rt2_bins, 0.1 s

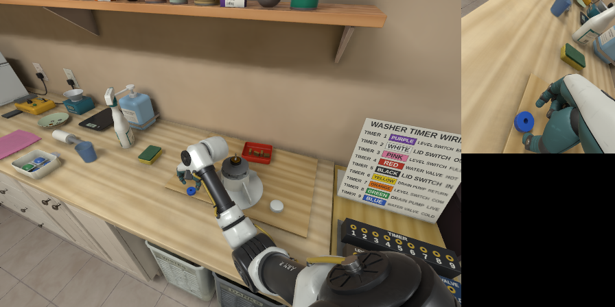R 566 -223 955, -1 0 -100, 90 44 -1, 28, tips 15 17 124, 15 77 125, 6 44 74, -10 40 66, -21 39 60. Base. Head -35 40. Camera 65 -52 1537, 62 -44 -65, -57 -82 0

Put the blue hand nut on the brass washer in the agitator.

0 128 128 128 128 128 128 181 128 128 128 128 128 128 128 128 128 128 128 128 128 128 128 128 128 128 128 128
